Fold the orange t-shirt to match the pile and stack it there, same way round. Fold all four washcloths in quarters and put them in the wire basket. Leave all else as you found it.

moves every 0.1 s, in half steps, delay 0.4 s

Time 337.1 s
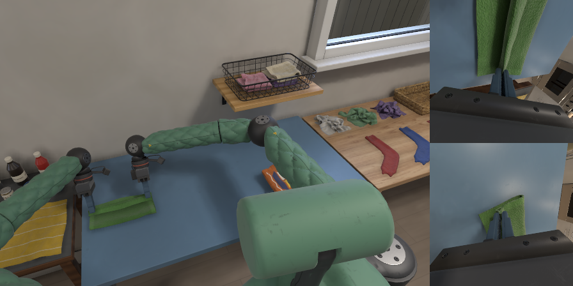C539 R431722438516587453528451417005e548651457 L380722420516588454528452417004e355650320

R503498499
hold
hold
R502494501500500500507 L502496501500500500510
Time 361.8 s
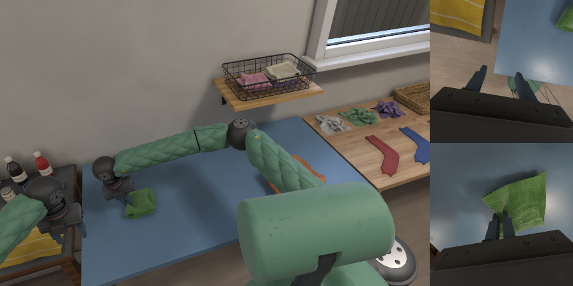C539 R413722430516599505593483533008e527646447 L390691371500600500595500532061e353647252

R530446505500502506500
R536442507502502507500
R540438506501502509500
R542432507501502509500
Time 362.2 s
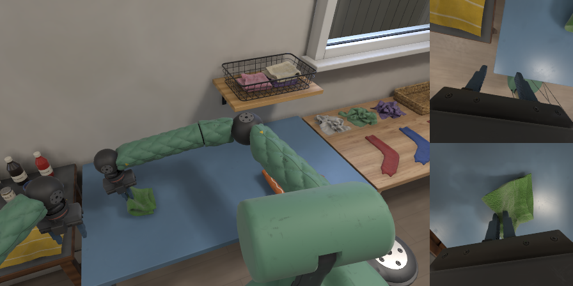C539 R416714431514599506593485533008e531642449 L390691371500600500595500532061e353646251

R543426505500500506500
R542420503500500504500
R540414500502502505500
R543408499502502507500
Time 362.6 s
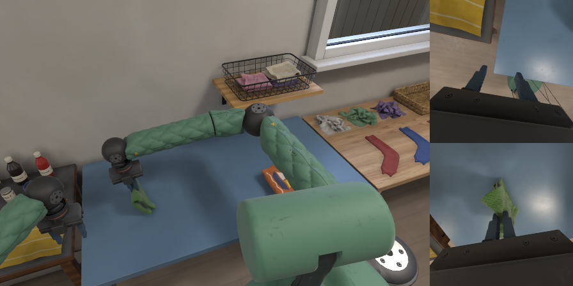C539 R423702432509599507594490532008e541636453 L390691371500600500595500532061e353647251

R544406497502500507500
R543408499502500505500e538456501
R544406502502502505500e539454499
R544404502502502507500
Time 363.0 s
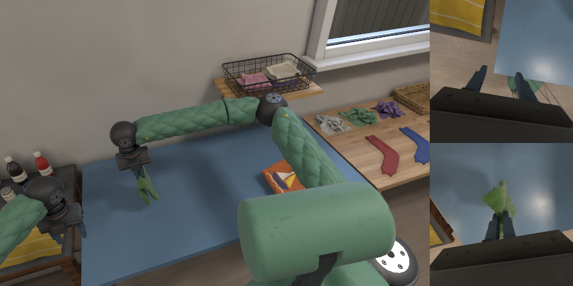C539 R432685433504600508595493532008e552627456 L390691371500600500595500532061e353647251

R545408506
R548408509500500504500
R548412514500502506500
R549416518499502508500
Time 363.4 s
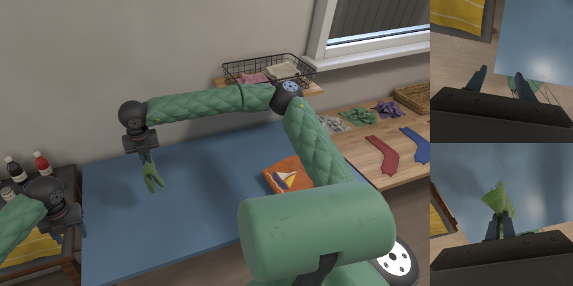C539 R441665433500600510595497531008e563616457 L390691371500600500595500532061e353647251

R551418519499500508500e549476499
R554418520499500508500
R556418521500500506500 L503496499
R560416522500500506500
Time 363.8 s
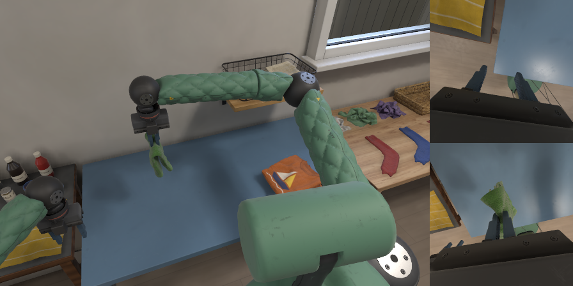C539 R450647435496599510595501530008e574609457 L390691371500600500595500532061e353647251

R562420523499500508500
R561422525499500508500
R561426525500502506500e549486495
R558432522500502506500e547486494
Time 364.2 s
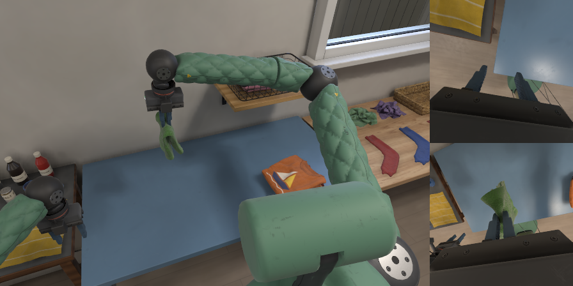C539 R462629440491599510595505531008e587603456 L390691371500600500595500532061e353647251

R549444518500500506500e537496497
R539456515e526502499
R528470510499500504500e515502499
R518482504
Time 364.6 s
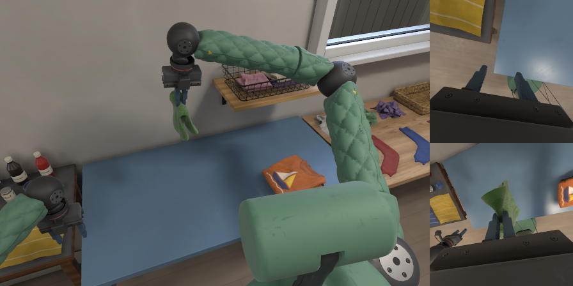C539 R474613445486599510595510530008e600599455 L390691371500600500595500532061e353647251

R510490502
hold
hold
hold
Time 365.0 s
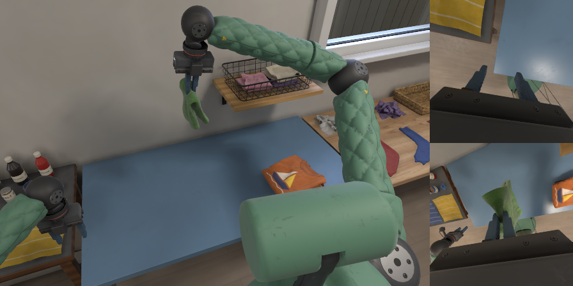C539 R482605448483598509594513530008e608597454 L390691371500600500595500532061e353647251

hold
hold
R505498498
hold
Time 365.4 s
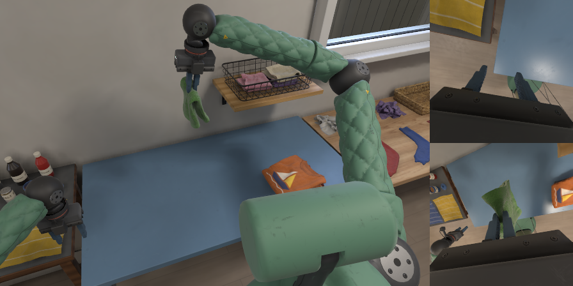C539 R482605449483598509594513530008e609597454 L390691371500600500595500532061e353647251

R503498499
R503498499
hold
hold
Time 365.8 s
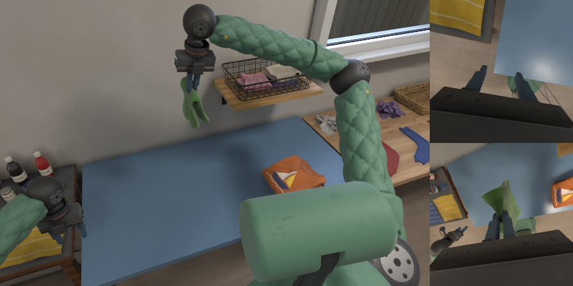C539 R482605448483598509594513530008e609597453 L390691371500600500595500532061e353647251

hold
hold
hold
hold
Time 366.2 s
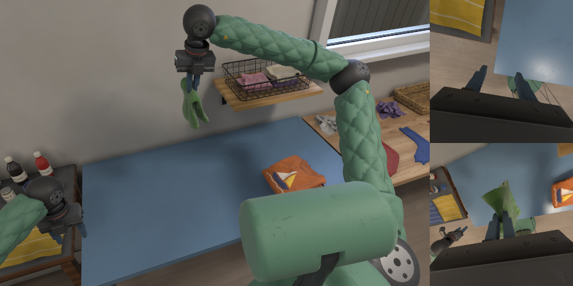C539 R482605449483598509594513530008e609597454 L390691371500600500595500532061e353647251

hold
hold
hold
hold
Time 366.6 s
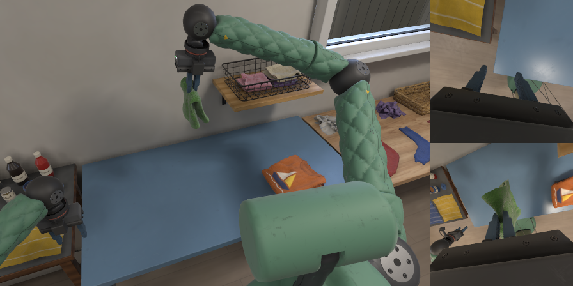C539 R482605448483598509594513530008e609597454 L390691371500600500595500532061e353647251

R508494501499500502500
R513488505
R523480513499500504500
R531474520
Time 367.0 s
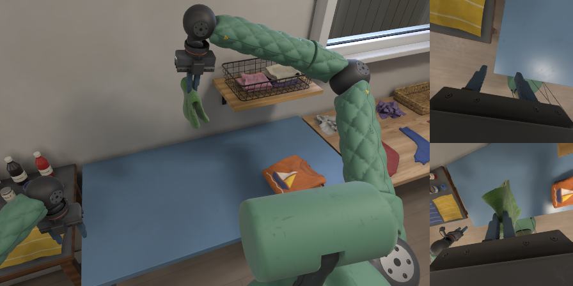C539 R482605449483598509594513530008e609597454 L390691371500600500595500532061e353647251

R542468531498500506500
R548462537498500506500
R552460543498500506500
R552462545499500504500e529502496
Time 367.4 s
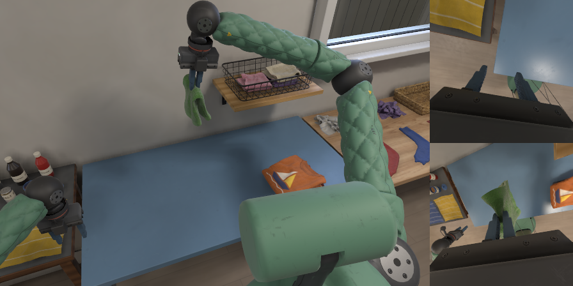C539 R484603450483598509594514530008e611597453 L390691371500600500595500532061e353647251

R548468548498500506500e531494492
R548470548e538482484
R548476550500500506500e532490488
R548478550500500506500e525506496
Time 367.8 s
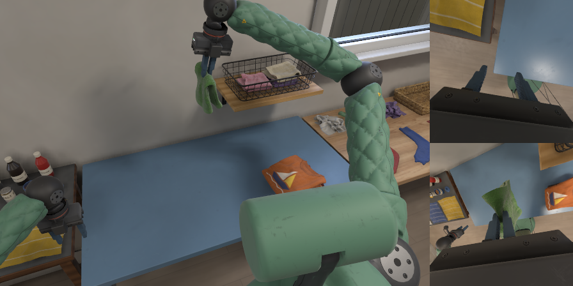C539 R494596458480598507594517530008e618598453 L390691371500600500595500532061e353647251

R546486555497500507500e518516503
R544488559497502507500
R543488561497502507500
R543488561497500507500
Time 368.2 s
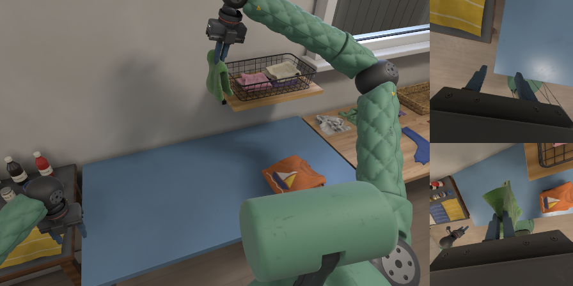C539 R505590470476597506593521530008e627595450 L390691371500600500595500532061e353647251

R540488564499500508500
R538490565499500508500
R533492566497500507500
R532494568497500507500
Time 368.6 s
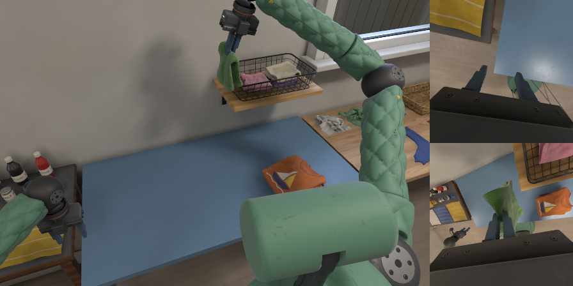C539 R514588483472596504592526529008e633599449 L390691371500600500595500532061e353647251

R531498567499500508500e493510506
R528500562498500510500
R525502558498500510500
R520506554497500507500
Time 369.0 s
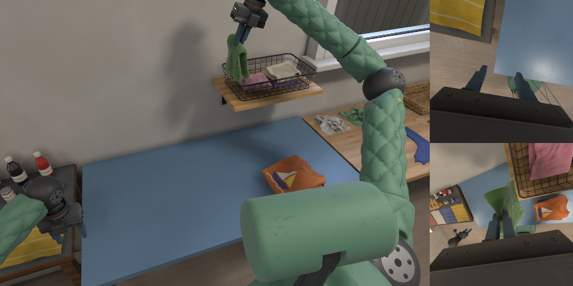C539 R521586497467594502591531529008e636602450 L390691371500600500595500532061e353647251

R516510549497502507500
R513512545497502507500
R513510541499500508500
R510510536500500506500
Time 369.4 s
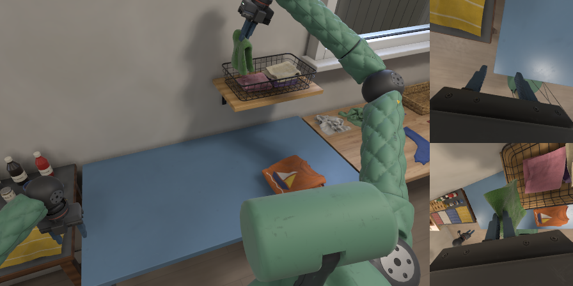C539 R526587511461592501588537529008e636605451 L390690371500600500595500532061e353647251

R509510529498500506500
R507508526
R507506522499500504500
R505504515
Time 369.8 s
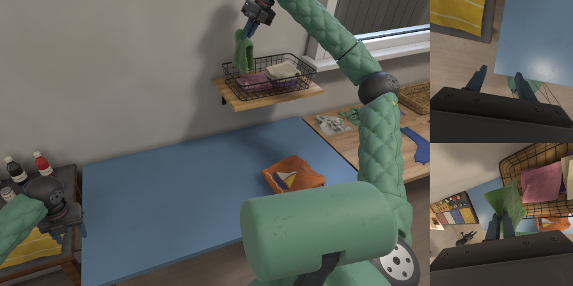C539 R528589520458591500587541528008e635607452 L390691371500600500595500532061e353647251

R505502508500500504500
R505498504
R504498501499500502500
hold
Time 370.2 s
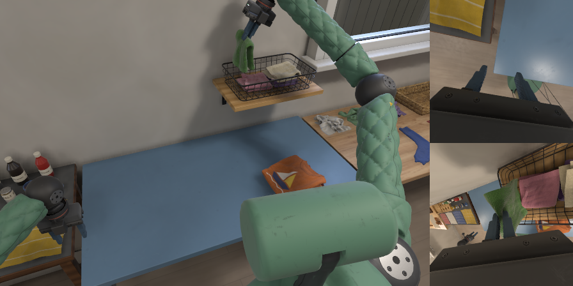C539 R529592526455589499586543527008e633609453 L390691371500600500595500532061e353647251

hold
hold
hold
hold
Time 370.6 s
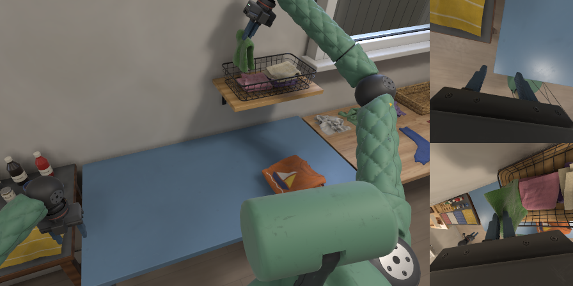C539 R529592527454589499585544527008e633610454 L390691371500600500595500532061e353647251

hold
hold
hold
hold
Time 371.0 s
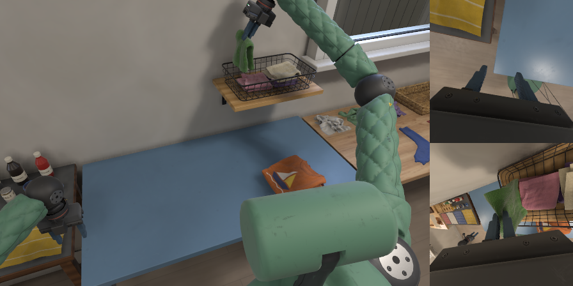C539 R529592527454589498585544527008e633610454 L390691371500600500595500532061e353647251

hold
hold
hold
hold
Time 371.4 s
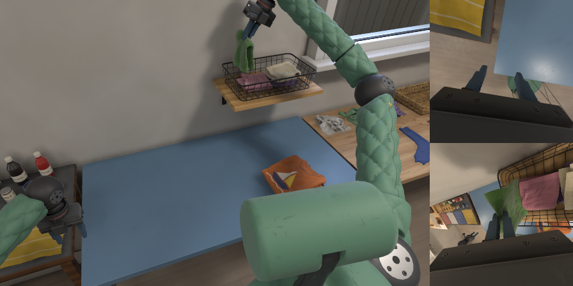C539 R529592527454589498585544527008e633610454 L390691371500600500595500532061e353647251

hold
hold
hold
hold
hold
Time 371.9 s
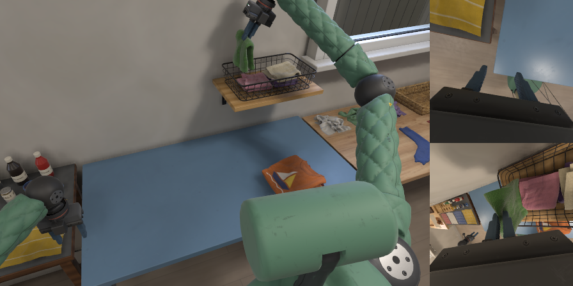C539 R529592527454589498585544527008e633610454 L390691371500600500595500532061e353647251

R503498497
R501502496497500501500
R498508495496498500500
R494512493
R493516491496498499500
R493520491494498498500
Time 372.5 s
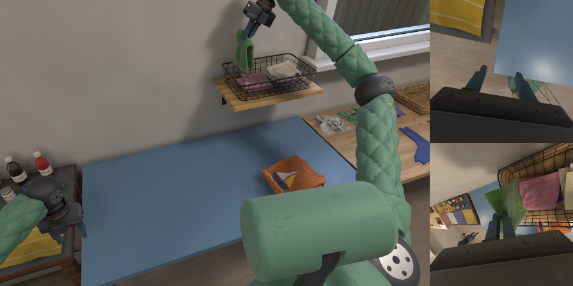C539 R529593527454589498585544527008e633610454 L390691371500600500595500532061e353647251

R493522491492496499500
R495522492492496499500e482508508
R496522494
R498522493
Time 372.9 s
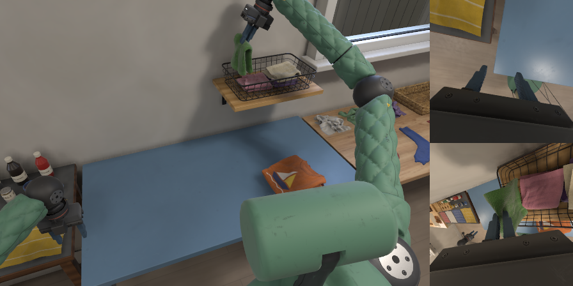C539 R527596526456590495586544527008e632611454 L390691371500600500595500532061e353647251

R500524494
R501524496
R503524499
R508522501
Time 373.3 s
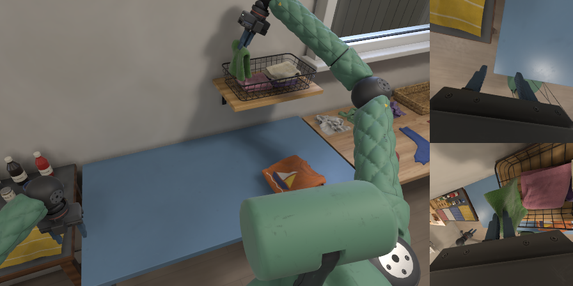C539 R525602525457590491586544527008e631613455 L390691371500600500595500532061e353647251

R516518504
R522514504
R524510505
R527508508
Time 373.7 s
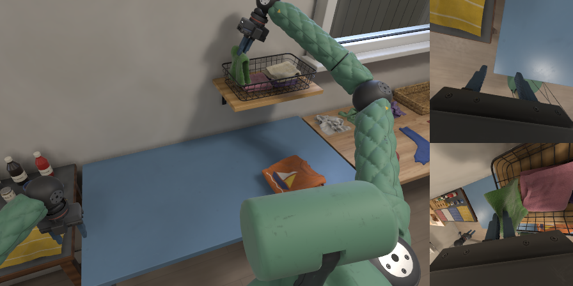C539 R525607524457590491586544527008e633616456 L390691371500600500595500532061e353647251

R529506509
R530504507
R530502507
R530502507
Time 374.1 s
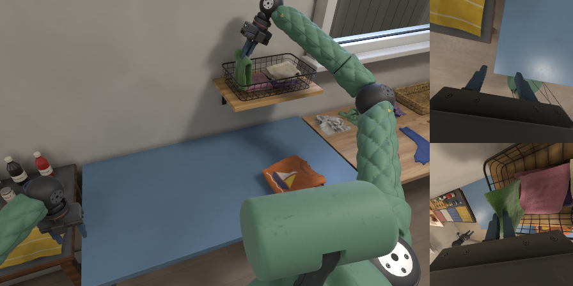C539 R529611526457590491586544527008e637618455 L390691371500600500595500532061e353647251

R528504506
R528504506
R527504508
R527506508e499502502
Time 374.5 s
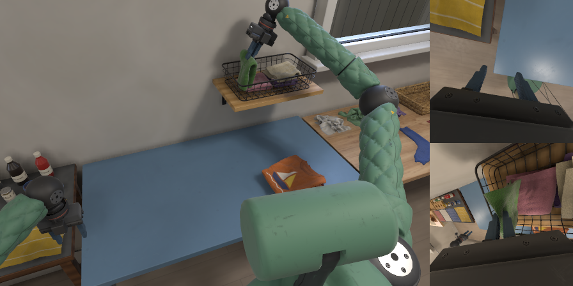C539 R535612528457590491586544527008e640620455 L390691371500600500595500532061e353647251

R526510505
R524510505
R524512505
R524514505
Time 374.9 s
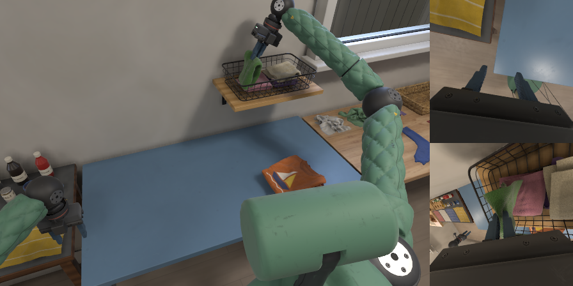C539 R540614530457590491586544527008e643621454 L390691371500600500595500532061e353647251

R524516505
R521516506
R521516506
R520516503
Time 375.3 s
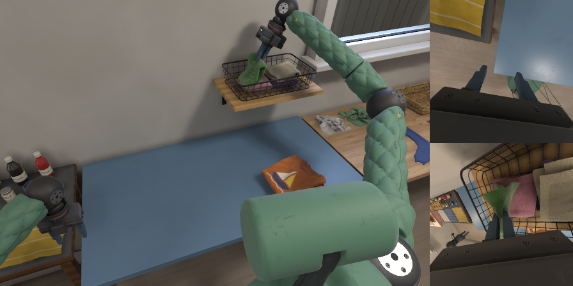C539 R545617531457590491586544527008e646623453 L390691371500600500595500532061e353647251

R520518503
R518518503
R516518502
R516518504
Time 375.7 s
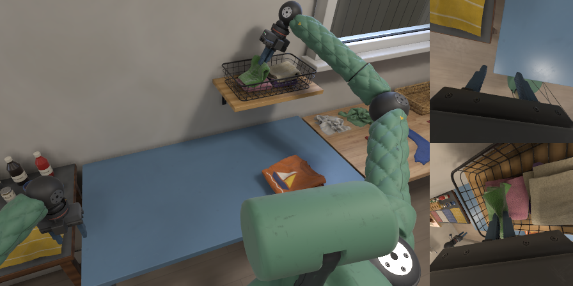C539 R549620532457590491586544527008e649625452 L390691371500600500595500532061e353647251

R514518503
R513514500
R511510500
R509508499
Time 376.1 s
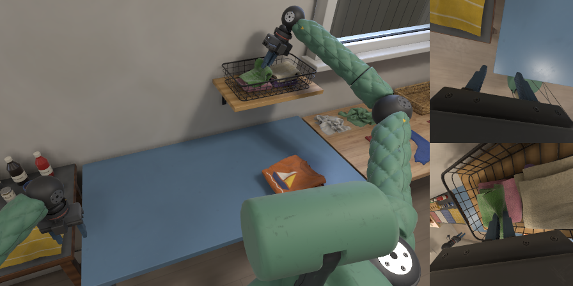C539 R552625533457590491586544527008e652627451 L390691371500600500595500532061e353647251

R504506500
R503502499
hold
R503498499
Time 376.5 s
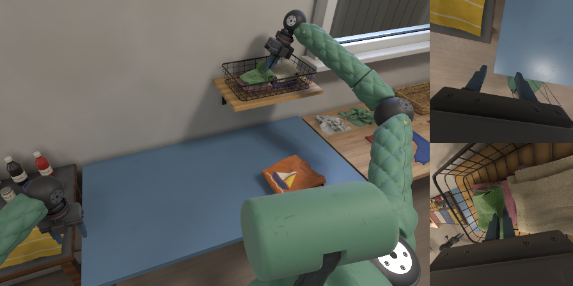C539 R555629534457590491586544527008e654630451 L390691371500600500595500532061e353647251

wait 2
R503496499500500500510
R503496499500500500508
hold
R503498497
R503498497500500500497
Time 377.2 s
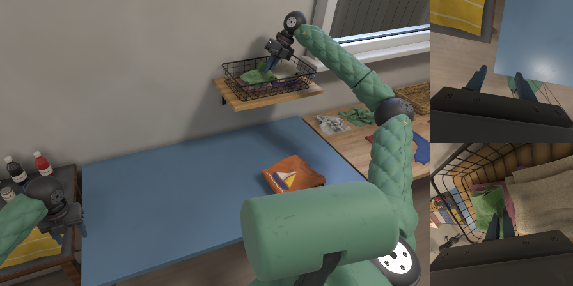C539 R555630534457590491586544527008e655630451 L390691371500600500595500532061e353647251

hold
R503496499500500500512
R504494500
R506492500500500500514
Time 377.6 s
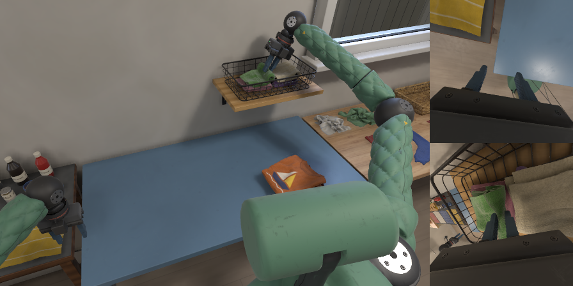C539 R555630534457590490586544527016e655630451 L390691371500600500595500532061e353647251

R508492501
R509492499
R513490500
R516488504
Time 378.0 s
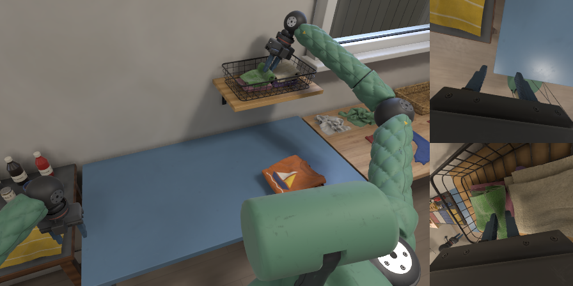C539 R555629534457590490586544527026e654630451 L390691371500600500595500532061e353647251

R514484503e488490504
R512480502500500500503
R515468501
R516460502501500498511
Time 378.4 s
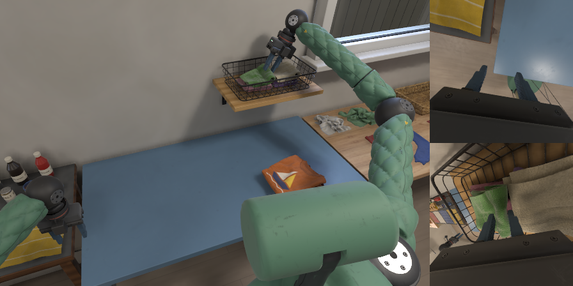C539 R557628535457590490586544527028e655630451 L390691371500600500595500532061e353647251

R508450495507500494500
R499446485514502490508
R495448475518504487500
R495458468518506485511
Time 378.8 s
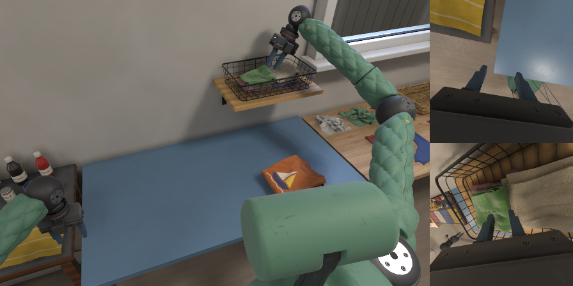C539 R560624536457590490586544527031e654627450 L390690371500600500595500532061e353647251

R495470462516504487500
R496484460515502488511
R498492454515502488500e515486488
R500492449512502490511e518490487
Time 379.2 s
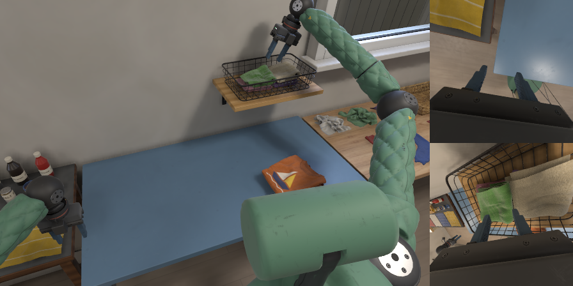C539 R560614534463593498589536529047e654622449 L390691371500600500595500532061e353647251

R501492439512502490500
R501494434512500490507
R501494439512500492500
R502496448508502495503
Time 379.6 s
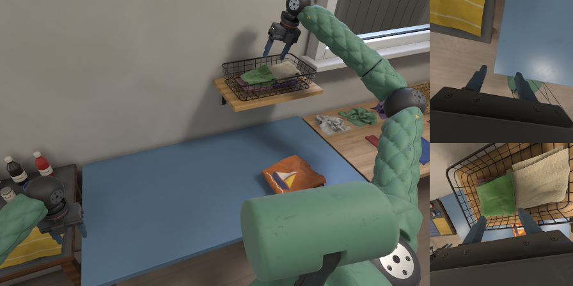C539 R558610525473596510593523530069e658618446 L390691371500600500595500532061e353647251

R501498462506502496500
R502498477
R502498488
hold
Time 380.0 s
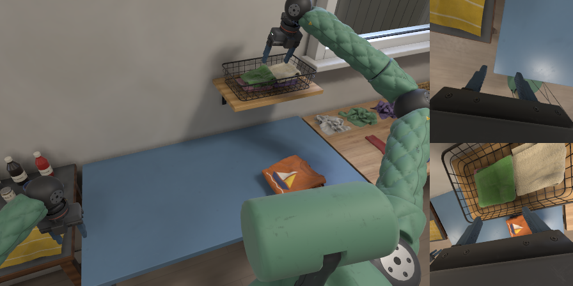C539 R558609512480596520594513531087e664617443 L390690371500600500595500532061e353647251

hold
hold
R505498487501500498500 L503496499500500500505
R508498473501500498507 L503496499500500500512
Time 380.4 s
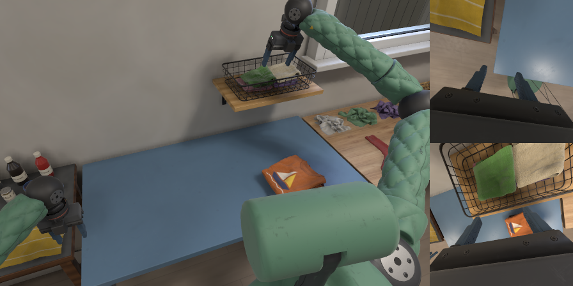C539 R558609507482596523595511530090e666617441 L390691371500600500595500532061e353647251

R509498452499500497500
R512502432497500497512e517498489 L501496498500500500506
R514506422498500495500e523500485
R515508418498500495504e525506486 L503498499500500500506
R513512419498498495500e517504489 L503498499
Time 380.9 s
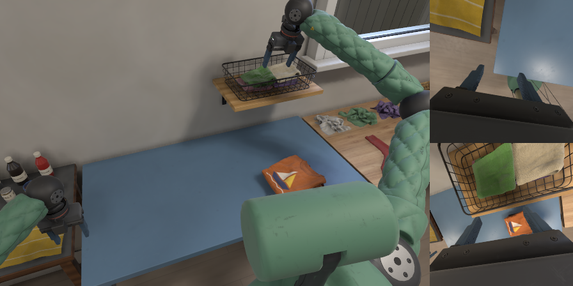C539 R558609505483596523595510530090e667617441 L390691371500600500595500532072e353647251

R510514421498498495500 L502498501499500502507
R510520421496500494500
R510526422496500494500 L503496499500500500506
R511532425496500494500
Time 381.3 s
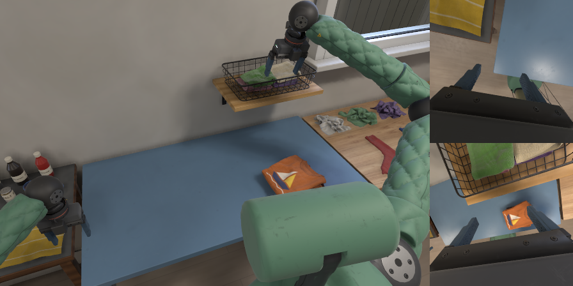C539 R561611489486597521595507530106e672618437 L390690371500600500595500532085e353647251

R511536425496500494503 L501496498500500500506
R508534433496500494500e511506493
R506532443496500494500e508504495 L503498499500500500506
R506522460e505506498 L503498499
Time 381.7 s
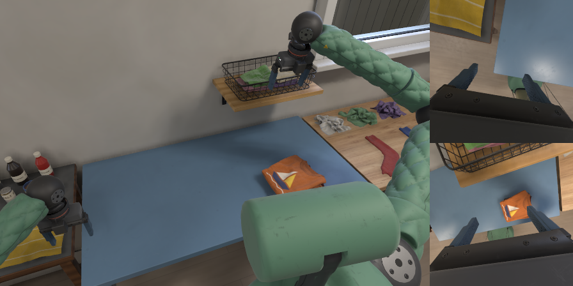C539 R562615472490598520595504531106e677619434 L390691371500600500595500532098e353647251

R505516476e503504499
R502506488e497502503
hold
hold
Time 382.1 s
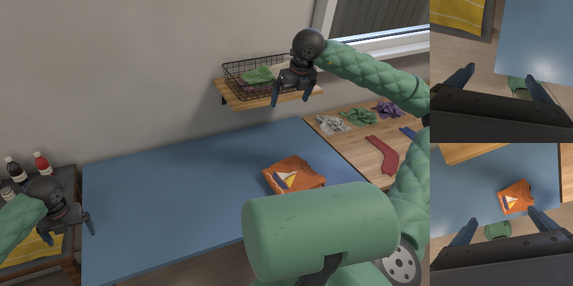C539 R564623458494598518595500530109e681620431 L390690371500600500595500532110e353647251

hold
hold
hold
hold
